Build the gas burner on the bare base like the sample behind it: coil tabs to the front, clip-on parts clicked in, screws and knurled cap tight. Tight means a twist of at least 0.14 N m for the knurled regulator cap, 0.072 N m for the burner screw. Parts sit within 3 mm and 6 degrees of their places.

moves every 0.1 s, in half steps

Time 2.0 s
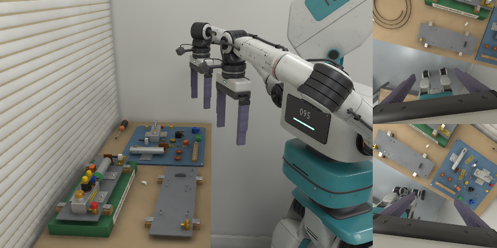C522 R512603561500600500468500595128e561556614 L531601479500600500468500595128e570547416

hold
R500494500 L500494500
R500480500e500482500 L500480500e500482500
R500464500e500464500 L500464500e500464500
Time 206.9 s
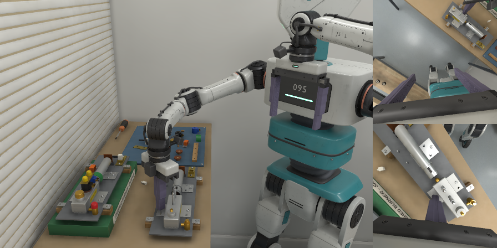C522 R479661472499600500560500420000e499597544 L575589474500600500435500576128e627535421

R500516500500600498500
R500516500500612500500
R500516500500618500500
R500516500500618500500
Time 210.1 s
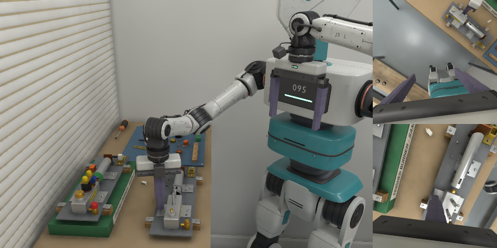C522 R479660472500600500598500522000e509612537 L575589474500600500435500576128e627535421

R502498500500402500500e485484513
R500500500500390500500
R500500500500386500500
R500502500500384500500
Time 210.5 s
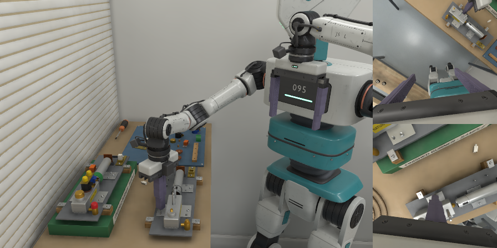C522 R479660472500600500551500586000e506609540 L575589474500600500435500576128e627535421

R500502500500382500500
R500500500500384498500
R500500500500384498500
R500500500500384500500e487482509
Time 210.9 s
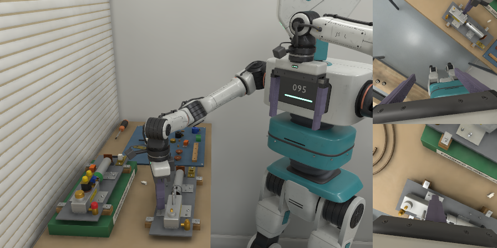C522 R479660472500600500466500594000e504607541 L575589474500600500435500576128e627535421

R500500500500384500500
R500500500500384500500
R500500500500384500500
R500500500500382500500
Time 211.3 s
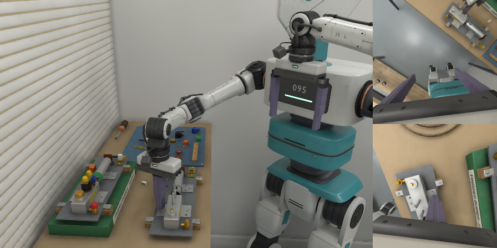C522 R479660472500600500406500535000e502603542 L575589474500600500435500576128e627536421

R500500500500382500500
R500500500500384500500
R500500500500384500500
R500500500500384500500e493482504
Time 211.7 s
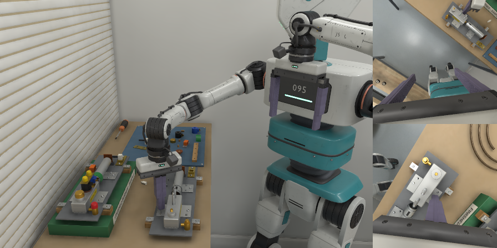C522 R479660472500600500413500450000e501601543 L575589474500600500435500576128e627536421

R500502502500384500500
R498500500500384500500
R500500500500384500500
R500500498500384500500
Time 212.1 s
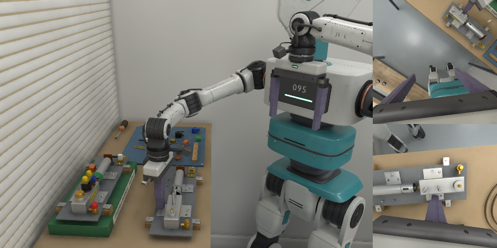C522 R479660472500600500482500402000e500598543 L575589474500600500435500576128e627535421

R500500500500382500500
R500500500500384500500
R500500500500394500500
R500502500500412500500
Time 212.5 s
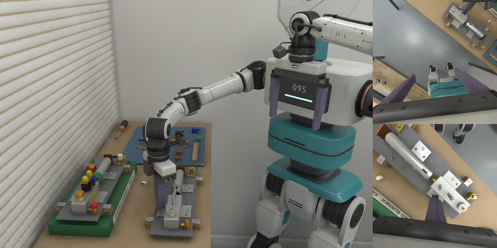C522 R479660472500600500559500419000e499597544 L575589474500600500435500576128e627535421

R500510500500450500500
R500518500500494500500
R500516500500542500500e501504502
R500516500500576500500e501506502
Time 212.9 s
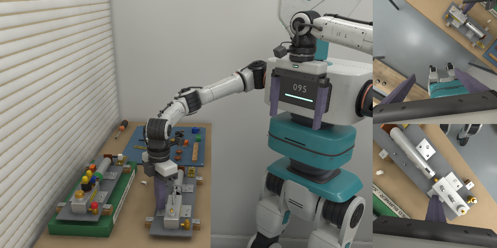C522 R479661472499600500554500416000e499597544 L575589474500600500435500576128e627535421

R500516500500600498500e504512501
R500516500500612498500e504514499
R500516500500618500500
R500516500500618500500
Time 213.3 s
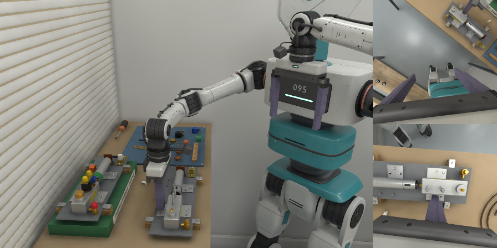C522 R479661472500600500476500403000e500598544 L575589474500600500435500576128e627536421

R500516498500618500500
R500516498500618500500
R500516498500618500500
R500516498500618500500
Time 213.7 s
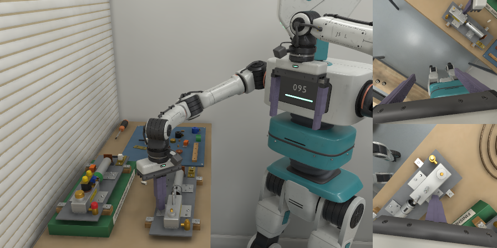C522 R479661472500600500410500456000e501601543 L575589474500600500435500576128e627535421

R500516498500618500500e506514499
R500516498498618500500e504514499
R500516498498620500500e506518499
R499516498500620500500e509518496
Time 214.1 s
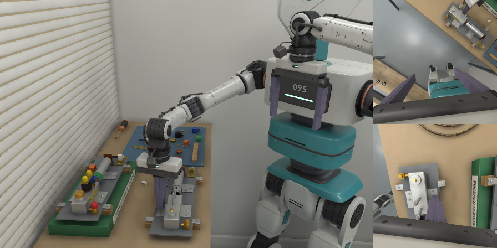C522 R479661472500600500408500540000e502603543 L575589474500600500435500576128e627535421

R499516498500618498500e509516496
R499516498498618500500
R499516498500618500500
R499516498500618500500
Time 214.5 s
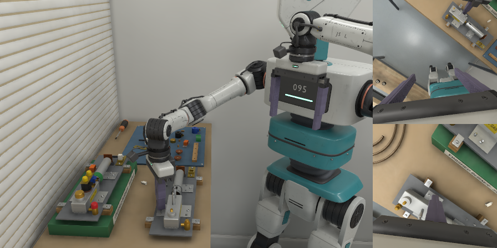C522 R479661472500600501471500596000e503606541 L575589474500600500435500576128e627535421

R499516498500618500500
R499516498498618500500
R499516498498620500500
R498516500500620500500e511518496
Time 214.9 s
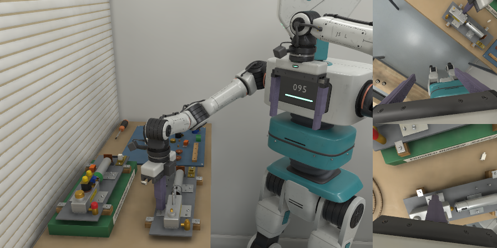C522 R479661472500600500554500584000e506609540 L575589474500600500435500576128e627535421

R498516500500618500500e511518496
R498516500500616500500e514520495
R498516500500608500500e514520495
R498516500500592500500
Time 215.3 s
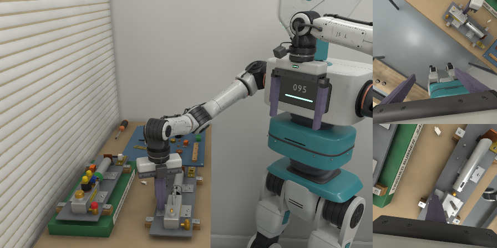C522 R479661472500600500598500519000e508612538 L575589474500600500435500576128e627535421

R498516500500556500500
R498516500500522500500
hold
hold
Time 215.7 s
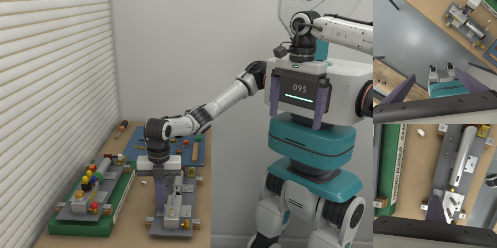C522 R479661472500600500600500503000e509613538 L575589474500600500435500576128e627536421

R500504500
R500496500500496500500
R500494500500464500500
R500494500500428500500
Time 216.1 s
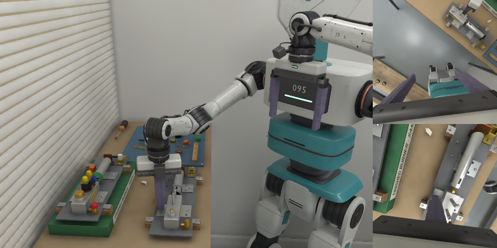C522 R479660472500600500598500522000e508612538 L575589474500600500435500576128e627536421

R500498500500402500500
R498502501500390500500
R500502500500384500500e485482513
R500500498500384500500
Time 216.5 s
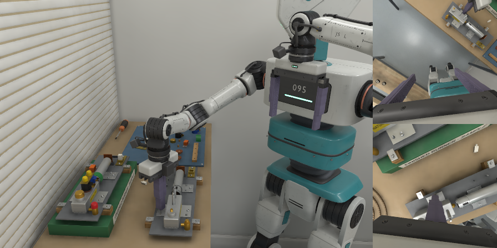C522 R479660472500600500550500586000e506609540 L575589474500600500435500576128e627535421

R500500500500384500500
R500500500500384498500
R500500502500384500500
R500500500500384500500
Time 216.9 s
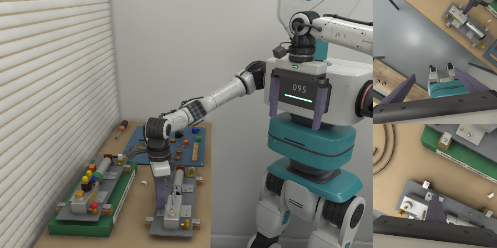C522 R479660472500600500467500594000e504606541 L575589474500600500435500576128e627535421

R500500500500384500500
R500500500500384500500
R500502500500382500500e490482506
R500500500500382500500
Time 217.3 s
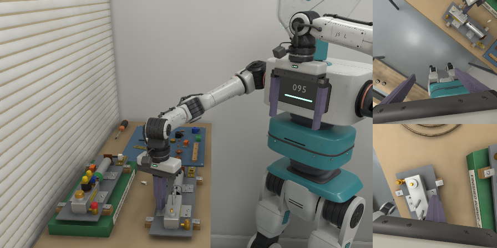C522 R479660472500600500406500534000e502603542 L575589474500600500435500576128e627535421

R500500500500384500500
R500500500500384500500
R498500500500384500500
R500500500500384500500
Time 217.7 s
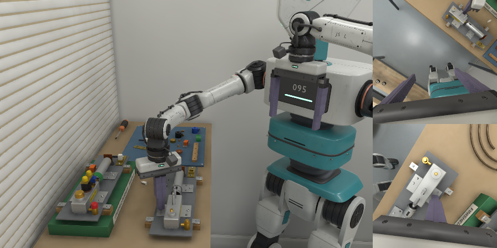C522 R479660472500600500413500451000e501601543 L575589474500600500435500576128e627535421

R500500500500384500500
R500500500500384500500
R500500500500384502500e493486504
R500502500500382500500
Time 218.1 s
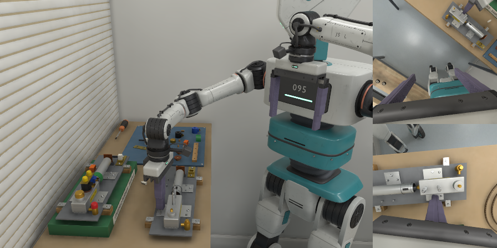C522 R479660472500600500482500402000e500598544 L575589474500600500435500576128e627535421

R500500500500382500500
R500500500500386500500
R500500500500394500500
R500502500500410500500
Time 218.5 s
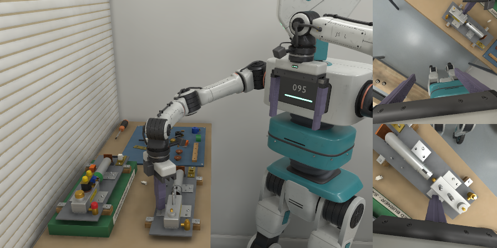C522 R479661472500600500559500420000e499597544 L575589474500600500435500576128e627535421

R500510500500452500500
R500516500500496500500
R500516500500540500500
R500516500500576500500e501506502
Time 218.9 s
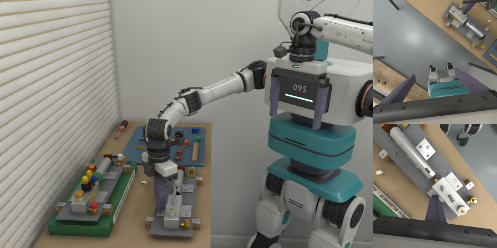C522 R479661472499600500554500416000e499597544 L575589474500600500435500576128e627535421

R500516500500600500500
R500516500500612498500
R500516500500618498500
R500516500500618500500
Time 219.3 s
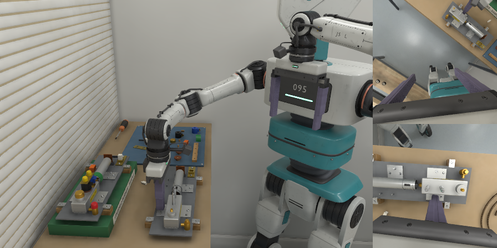C522 R479661472500600500475500403000e500598543 L575589474500600500435500576128e627535421

R500516500500618500500
R500516498500618500500
R500516498500618500500e504512499
R500516498500618500500
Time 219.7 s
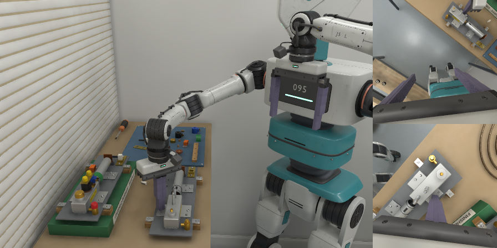C522 R479661472499600500410500456000e501600543 L575589474500600500435500576128e627535421

R500516498500618500500
R500516498498618500500
R500516498498618500500
R500516498500618498500
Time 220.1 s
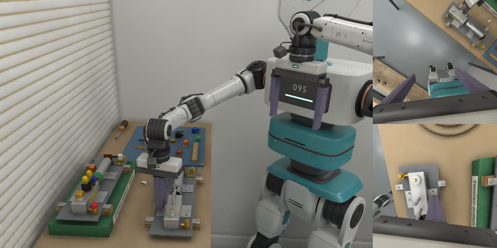C522 R479661472500600500408500539000e502603543 L575589474500600500435500576128e627535421

R500516498500618498500
R499516498498620500500e506516499
R499516498498620500500e506516499
R499516498500618500500e509516496
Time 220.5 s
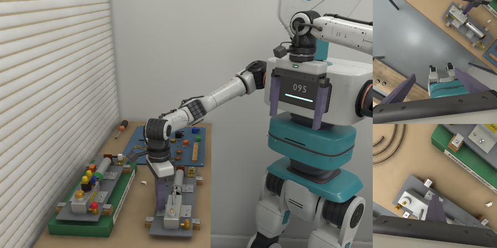C522 R479661472500600500471500596000e503606542 L575589474500600500435500576128e627535421

R499516498500618500500
R499516498500618500500
R499516498500618500500
R499516498500618500500
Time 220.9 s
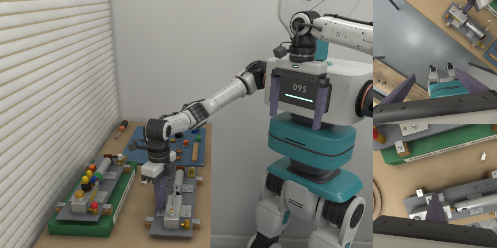C522 R479661472500600501554499584000e506609540 L575589474500600500435500576128e627535421

R498516500498618500500
R498516500498618501500e511522498
R498516500500608500500e511516496
R498516500500592500500
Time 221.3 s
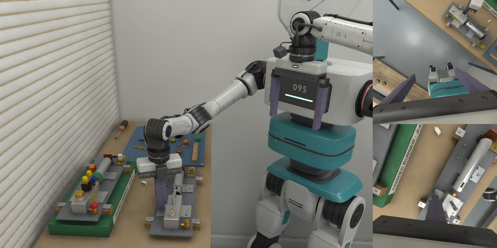C522 R479661472500600500598500520000e508612538 L575589474500600500435500576128e627535421

R498516500500556500500
R498516500500522500500
hold
hold
R498504500
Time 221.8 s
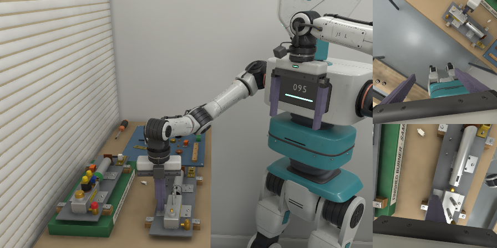C522 R479661472500600500600500503000e509613538 L575589474500600500435500576128e627535421

R498496500500496500500
R498494500500464500500
R502496500500428500500
R502498500500402500500
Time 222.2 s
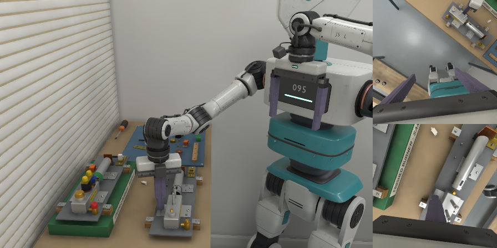C522 R479660472500600500595500530000e508612538 L575589474500600500435500576128e627535421

R500500500500390500500
R498500500500384500500e485482513
R500500500500384500500
R500500502500384500500
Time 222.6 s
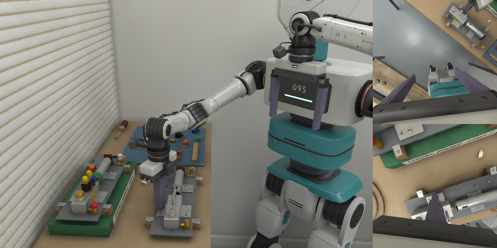C522 R479660472500600500541500591000e505608540 L575589474500600500435500576128e627535421

R500500500500384500500
R500502500500384500500
R500502500500384500500
R500500500500384500500
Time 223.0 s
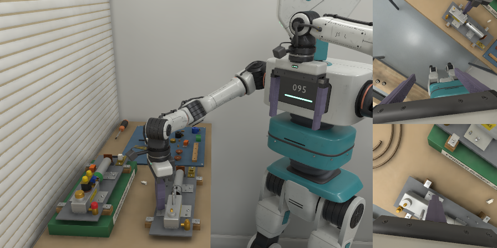C522 R479661472500600500456500590000e503606542 L575589474500600500435500576128e627535421

R500500500502382500500e491480504
R500500500502382500500
R500500500500384500500
R500502500500384498500
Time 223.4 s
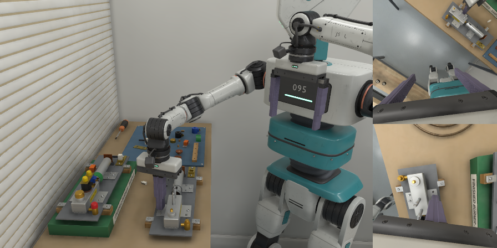C522 R479661472500600500403500524000e502603543 L575589474500600500435500576128e627535421

R500500500500384500500
R500498500500384500500
R500500500500384500500
R498502500500384500500
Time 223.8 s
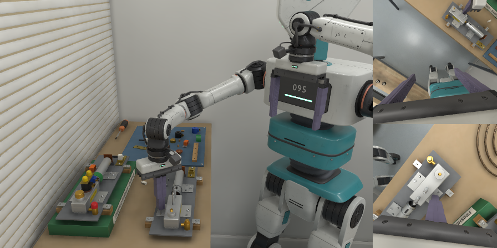C522 R479660472500600500419500441000e501600543 L575589474500600500435500576128e627535421

R500502500500384500500e493484504
R500500500500384500500
R500498500500382500500
R500500500500382500500
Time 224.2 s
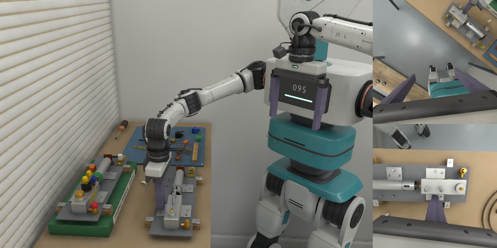C522 R479661472500600500493500400000e500598544 L575589474500600500435500576128e627536421

R500500500500386500500
R500500500500394500500
R500502500500410500500
R500510500500450500500
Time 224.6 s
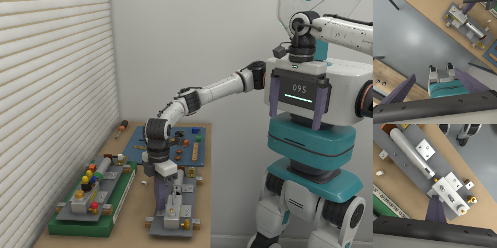C522 R479661472500600500565500424000e499596544 L575589474500600500435500576128e627535421

R500516500500496500500
R500516500500540500500
R500516500500574500500e502506500
R500516500500596498500
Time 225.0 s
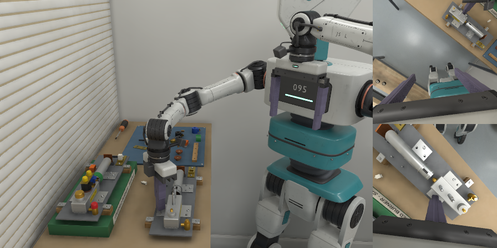C522 R479661472499600500547500412000e499597544 L575589474500600500435500576128e627535421

R500516500500608498500
R500516500500614500500
R500516500500614500500
R500516500500614500500
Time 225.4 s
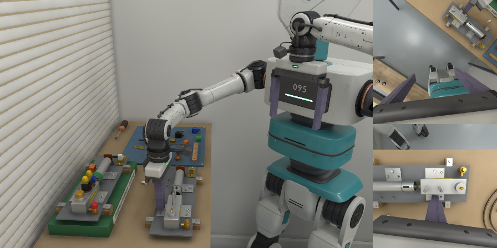C522 R479661472500600500469500405000e500599544 L575589474500600500435500576128e627535421

R500516500500614500500
R500516498500614500500e504512499
R500516498500614498500e504510499
R500516498500614498500
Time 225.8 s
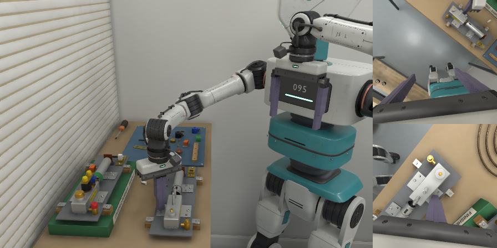C522 R479661472500600500409500459000e501601543 L575589474500600500435500576128e627535421

R500516498500614500500
R500516498500614500500
R500516498500614500500
R500516498500614500500
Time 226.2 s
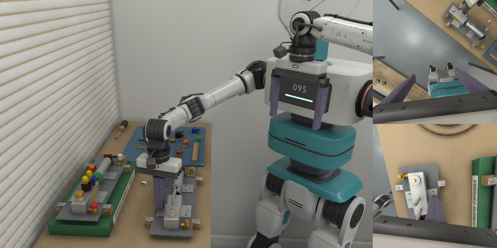C522 R479661472500600500408500540000e502604542 L575589474500600500435500576128e627535421

R499516498498612500500
R499516498498604500500e506516499
R499516498500590500500e504510499
R499516498500554500500
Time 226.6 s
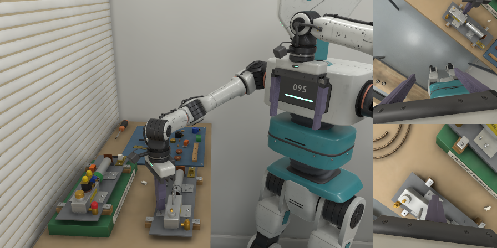C522 R479661472500600500460500592000e503606542 L575589474500600500435500576128e627536421

R499516498500520500500
hold
hold
R499504498498502500515
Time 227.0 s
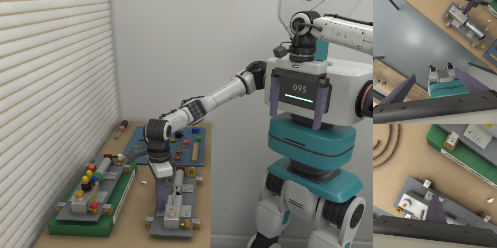C522 R479661472500600500468500595000e503606541 L575589474500600500435500576128e627536421

R499496498498496500500
R499494498500466500500
R502494500500432500500
R501498502500408500500
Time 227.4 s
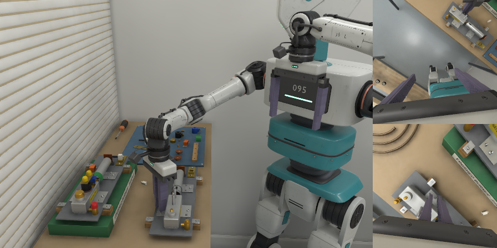C522 R479660472500600500438500578015e503605542 L575589474500600500435500576128e627536421

R500500502500394500500
R503500505500388500500
R503500505500390500500
R501500504500398500500
